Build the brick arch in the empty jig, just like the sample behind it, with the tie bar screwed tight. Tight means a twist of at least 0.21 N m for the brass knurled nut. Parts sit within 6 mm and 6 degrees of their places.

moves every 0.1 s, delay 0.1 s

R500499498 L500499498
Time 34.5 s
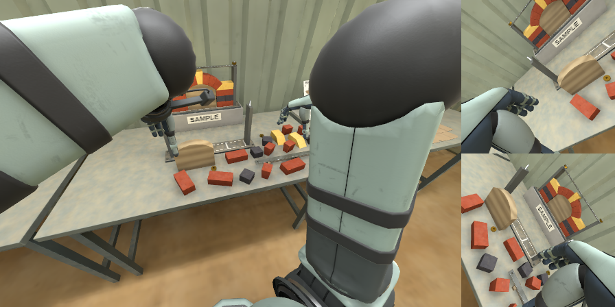C541 R546563353500600500446500584080t513490603i518589604m503590605r489590602e528509283 L462557328500600499554499416080t513510603i518411604m503411605r489410602e454515243 E468541

R497500499 L496503500t500497501i500503501m500504500r500504500
R492501501e497500499 L490509504t500493501i500507501m500507500r500507500
R485502503e496500496 L482517508t500490501i500510501m500510500r500510500
R480503505e493501496 L476523511t500495501i500504501m500501500r500506500
R476504506 L472527513t500489502i500506501m500504500r500506500
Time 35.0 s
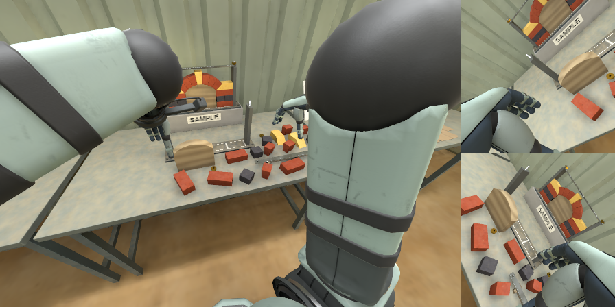C541 R539565356500600500446500584080t513490603i518589604m503590605r489590602e525509282 L454566332500600499553499416071t513502605i518419606m503418605r490419602e448517247 E468541

R475505507 L470529515t500499500i500501500m500502500r500501500
R475505507 L470530516t500498499i500502499m500505500r500503500
R475505507 L469530516i500500499m500504500
R475504506 L470530515m500501500
R474505506 L469530515t500487501i500508501m500505500
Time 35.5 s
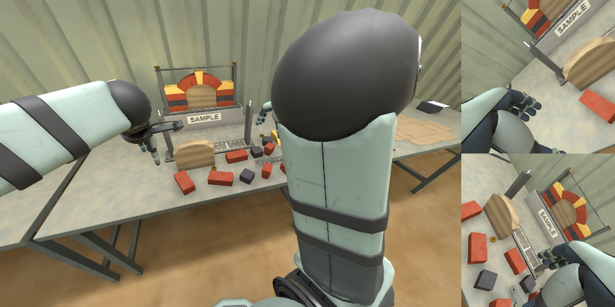C541 R525568360500600500446500584080t513490603i518589604m503590605r489590602e518512282 L437583342500600499553499415064t513499604i518422605m503422605r490423602e438525254 E468541

R474505506 L469529516t500499500i500501500m500501500
R475505507 L469530516501500500500
R476505507501500501500 L470529515
R477504506 L472528514
R480503504 L476524512
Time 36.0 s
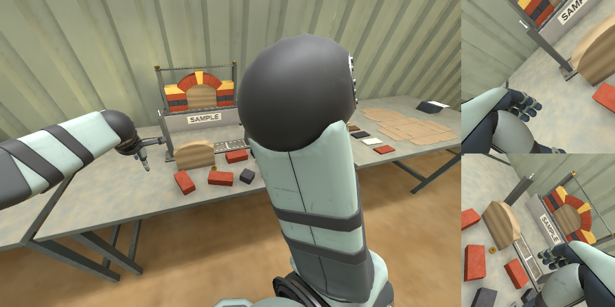C541 R513571364500600500446499584080t513490603i518589604m503590605r489590602e512515283 L422598350500600499553499415061t513497604i518423605m503424605r490423602e430536261 E468541

R485503503 L481518509
R491501501 L489510505
R497500499 L496504501
hold
hold
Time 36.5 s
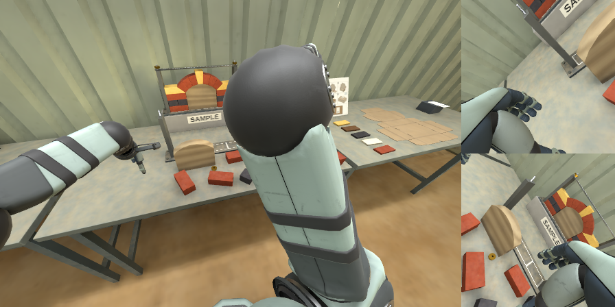C541 R509572365499600501446499584080t513490603i518589604m503590605r489590602e510516283 L417604353500600499553500415062t513498604i518423605m503424605r490423602e429541264 E468541

R500499499
hold
L500499498
L500499497
L500498497
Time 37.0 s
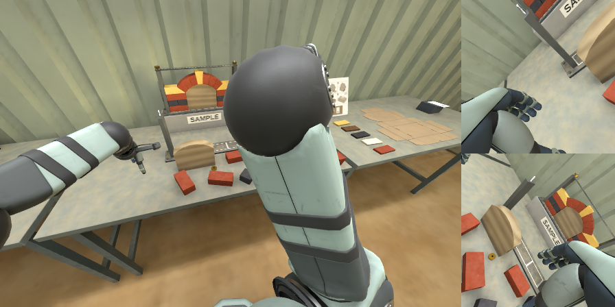C541 R508572366500600501446499584080t513490603i518589604m503590605r489590602e510516284 L417604353500600499553500415062t513498604i518423605m503424605r490423602e429540264 E468541

hold
hold
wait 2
Re507496498
Re514492495
Re514492495
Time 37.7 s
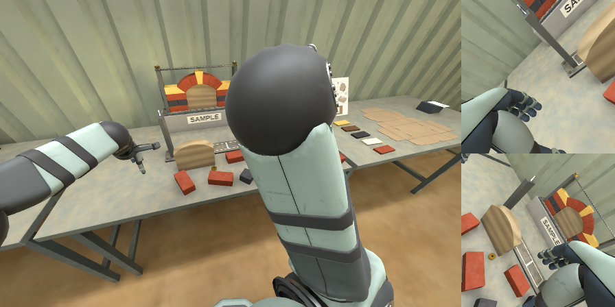C541 R509572366499600501446499584080t513490603i518589604m503590605r489590602e513514282 L417604353500600499553500415062t513498604i518423605m503424605r490423602e429540264 E468541

hold
hold
hold
B501500499
B507499490
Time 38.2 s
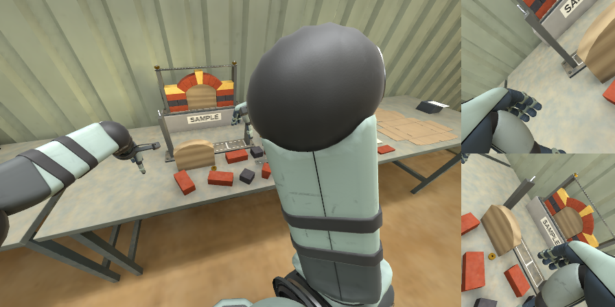C541 R508572366500600501446499584080t513490603i518589604m503590605r489590602e515513281 L417604353500600500553500415062t513498604i518423605m503424605r490423602e429540264 E468541

B517497475
B528494459
B536491446
B541490439
B541491440
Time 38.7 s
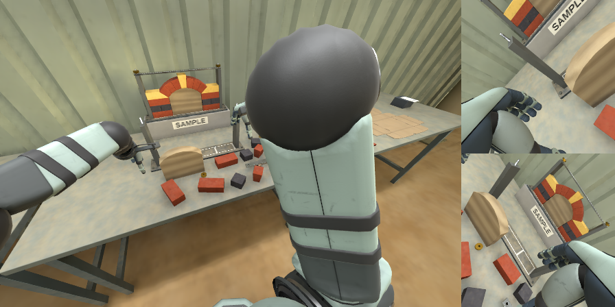C541 R508572366500600500446500584080t513490603i518589604m503590605r489590602e515513282 L417604353500600499553499415062t513498604i518423605m503424605r490423602e429541264 E468541

B537492445
B528494457
B518496472
L500497494501499500500
hold
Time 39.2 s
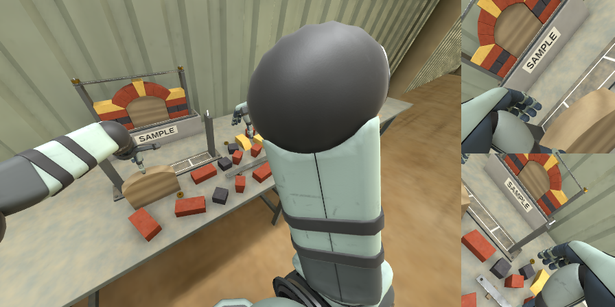C541 R509572365499600500446499584080t513490603i518589604m503590605r489590602e515512279 L417604352500600499554499416062t513498604i518423605m503424605r490423602e429539262 E468541

hold
hold
hold
hold
hold
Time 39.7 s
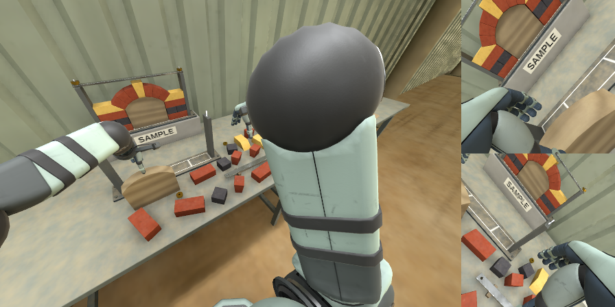C541 R508572366500600500446499584080t513490603i518589604m503590605r489590602e515513281 L417604353500600500554500416062t513498604i518423605m503424605r490423602e429540264 E468541

hold
hold
hold
L500505498t500497500i500502500m500502500r500502500
L500512498i500501500m500501500r500503500
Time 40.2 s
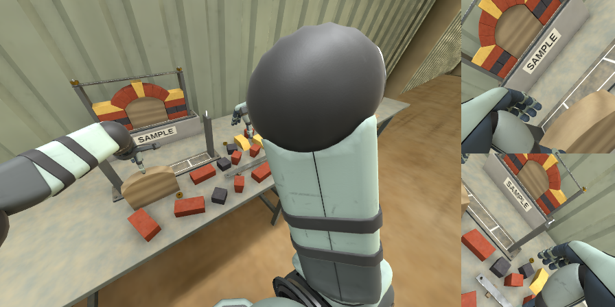C541 R509572366500600501446499584080t513490603i518589604m503590605r489590602e515513282 L417604353500600500554500416062t513498604i518423605m503424605r490423602e428540264 E468541

L500520498t500490500i500505500m500503500
L500526498t500499500i500502500
L499523498m500501500
L499516498t500499500i500501500m500501500r500502500
L500509498t500495500i500504500m500505500r500505500
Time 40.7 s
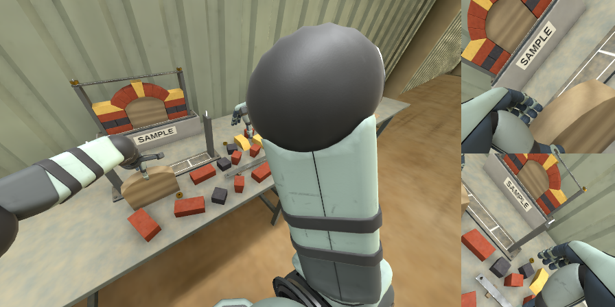C541 R509572366500600501446499584080t513490603i518589604m503590605r489590602e515513281 L417615353500600500554500416055t513494604i518426605m504426605r490425602e426545266 E468541

L501506498t500490500i500508500m500508500r500508500
L501503498t500490500i500510500m500511500r500510500
Lt500496500i500505500m500505500r500505500
Lt500501500i500501500m500500499r499500500
Lt501486498i500506499m500502499r500501500
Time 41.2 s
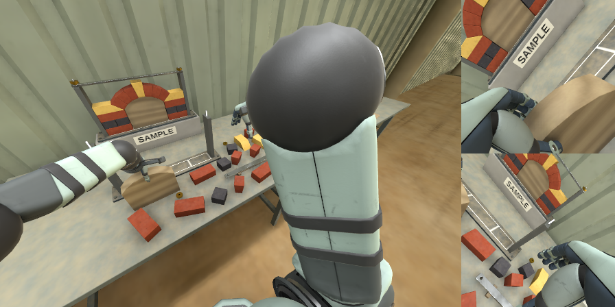C541 R509572366500600501446499584080t513490603i518589604m503590605r489590602e515513281 L417618353500600500554500416042t513488605i518434606m504433605r489433602e426546266 E468541

Lt502472493i500513498m500506499r500503500
Lt503465488i499519496m500510498r501505499
Lm500511498
Lt503466488i499522495m500513497r501506499
L499495499500500500500t503467488r500506499
L499487498t503469489i500521495
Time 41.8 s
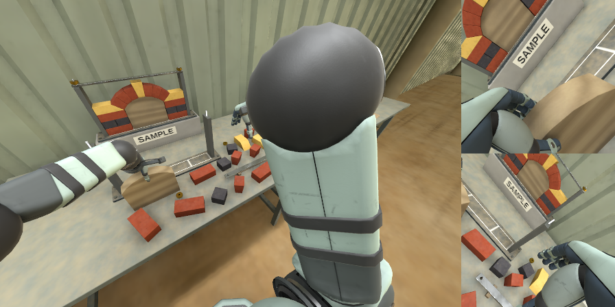C541 R509572366500600501446499584080t513490603i518589604m503590605r489590602e515513281 L417618352500600499554499416038t513484605i517434605m503434605r490434602e426546266 E468541

L496477493t502471490i500518496m500511497r500505499
L491470483t501474492i500516497m501509498r500504500
L485467472t500476493i500514497m501508498r500503500
L478470462t500478494
L474476457t499479495i500513498m500507499
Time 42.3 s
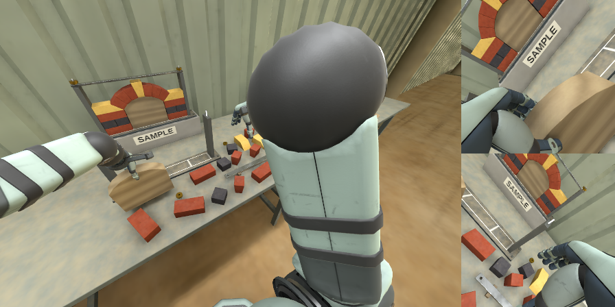C541 R509572365499600501446499584080t513490603i518589604m503590605r489590602e515513281 L410605342500600500554500416038t514485605i517434605m504434605r489434602e419534254 E468541

L474483455t499480495i500512498
L474487454e472490460
L475491453
L476495453t500478495
L476500452t500477494i500513498m500508498
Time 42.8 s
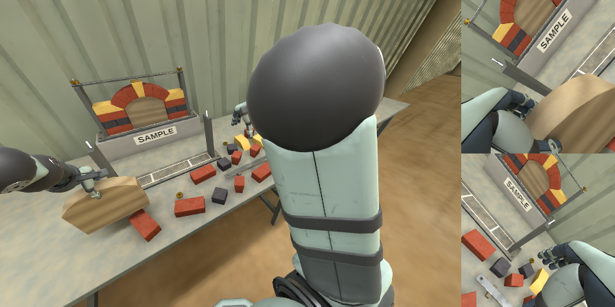C541 R509572366500600500446499584080t513490603i518589604m503590605r489590602e515513281 L396600317500600500554500416039t513485605i518434605m503434606r489434602e404528230 E468541

L477504452t500476494i500514498
L476506453
L476507454m501508498
L477509454
L479511458
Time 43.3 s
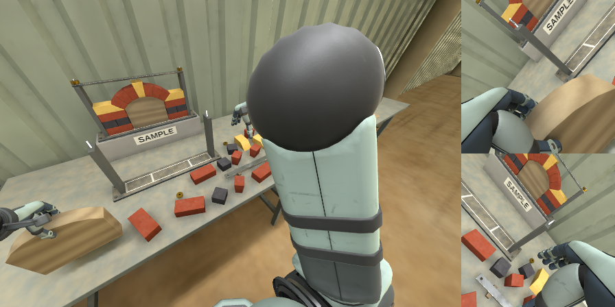C541 R509572366500600501446499584080t513490603i518589604m503590605r489590602e515513282 L382605291500600500554500416038t513486605i518434606m503434606r489434602e394534204 E468541

L482511464e487524466
L486512472e489523475
L492512483e494514486
L497508492
L501502497
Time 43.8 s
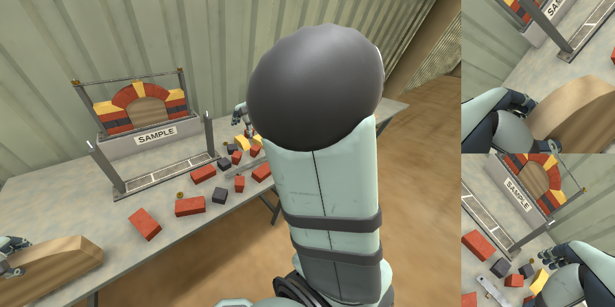C541 R509572366500600501446499584080t513490603i518589604m503590605r489590602e516513282 L375613278500600500554500416038t513486605i518435606m504434606r489434602e389544192 E468541

hold
hold
hold
hold
hold
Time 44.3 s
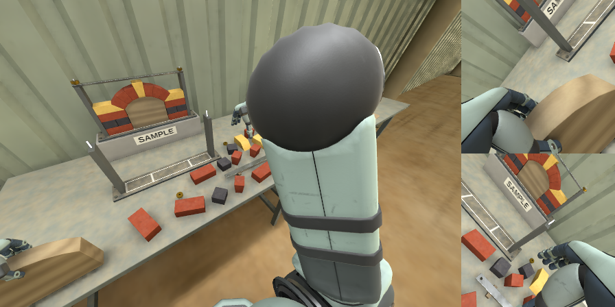C541 R509572366500600501446499584080t513490603i518589604m503590605r489590602e515513282 L375613278500600500554500416038t513486605i518435606m504434606r489434602e389544191 E468541

L503496500
hold
L503496500
hold
hold
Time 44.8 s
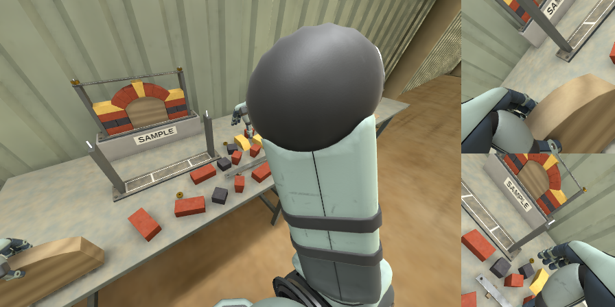C541 R509572366500600501446499584080t513490603i518589604m503590605r489590602e515513282 L375612278500600500554500416038t513486605i518435606m504434606r489434602e389544192 E468541

L502503500
L502508500500500501500
L501508500
L501508500t500482496i499509498m500506498r501503500
L502505499t500494499i500503499m500502499r500501500
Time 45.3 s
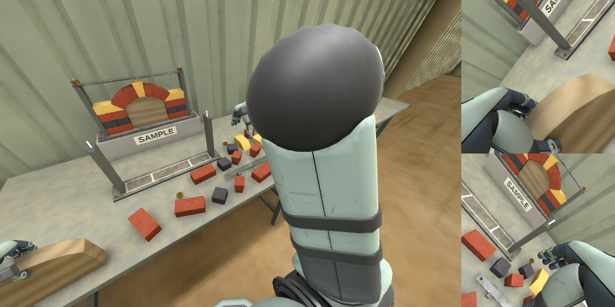C541 R509572366500600501446499584080t513490603i518589604m503590605r489590602e515513282 L375617279499600499554500416039t513486605i518435606m504434606r489434602e388545193 E468541

L502502499t500501500i500499500m500499500r500499500
hold
L501500499500500500500i500499500m500499500r500499500
Lt500501500i500499500m500499500r500499500
Lt500503500i500497500m500497500r500497500
Lt500508500i500494500m500494500r500493500
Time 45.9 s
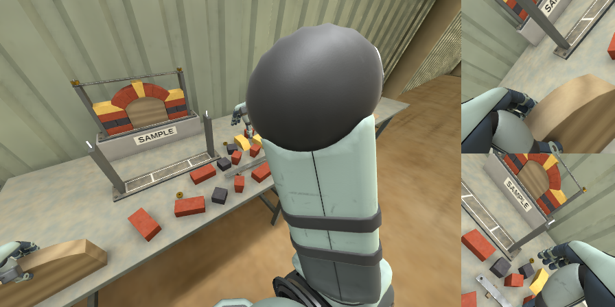C541 R508572366500600501446499584080t513490603i518589604m503590605r489590602e515513282 L375618279499600500554500416044t513489605i518432605m504432606r489432602e388546193 E468541

Lt500510500i500492500m500491500r500491500
Lt500508500
Lt500504500m500497500
R502502500t500503501i500497501m500497500r500497500 L502494500i500498500m500499500
R504507501t500505501i500495501m500495500r500495500 L502485500t500504500i500496500m500496500r500496500
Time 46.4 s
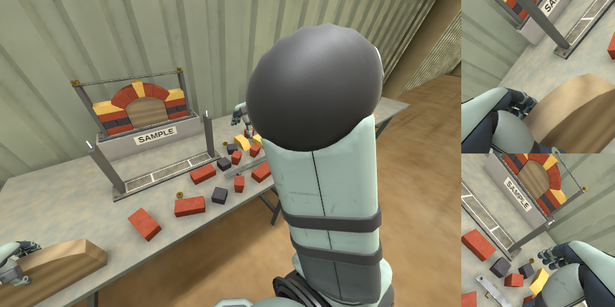C541 R509572366500600501446499584080t513490603i518589604m503589605r489589602e515513282 L375617279499600500554500416061t512498605i518424605m503424606r489423602e388545193 E468541

R508514503500499500500m500495500 L507479504t500506500i500493500m500494500r500494500
R512519506t500504500i500496500m500495500r500496500 L516479512500501500500
R514523508500498500500t500507501i500497501m500498500 L525487521500503501500i500497500
R515526509t500501500i500499500r500499500 L533498528500504500500
R516527509500499500500m500499500r500499500 L538506531500505500500
